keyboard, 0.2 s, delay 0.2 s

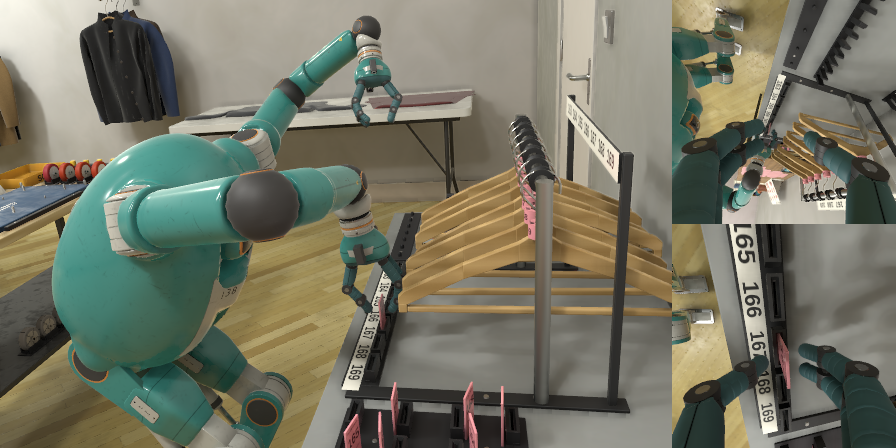R 30 510 984, 18 98 -4, 96 -18 -23, 31, tips 0 -25 145, 12 23 147, -12 24 147. L 77 242 1423, 2 84 -54, 100 1 6, 42, tips 0 30 145, 12 -29 147, -12 -29 146. Base. Camera 547, -3 33 94, 99 10 0

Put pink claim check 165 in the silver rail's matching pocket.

R> r6 s1 z2 L> x1
